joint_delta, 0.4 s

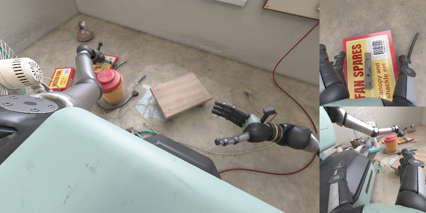R joints 48 68 -73 119 -24 48 151, 361 -71 289, -23 97 -7, 95 21 -25, 126, tips 0 -75 145, 23 74 147, 0 74 147, -23 74 147. L joints 37 27 56 39 -16 -52 40, 626 730 39, 60 18 -78, 3 -98 -20, 126, tips 0 76 145, 23 -102 129, 0 -74 147, -23 -99 133. Torso joints 8. Camera 111 30 717, 44 22 -87, 45 -89 0

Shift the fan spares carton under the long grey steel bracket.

L511527505455498516487500t500500500i500500500m500500500r500497497
